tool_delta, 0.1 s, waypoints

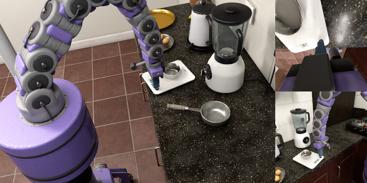R -40 895 938, -1 100 -1, 29 0 -96, 0. Camera 941, -10 70 71, 99 14 0

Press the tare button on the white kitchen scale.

R500500508500501500501
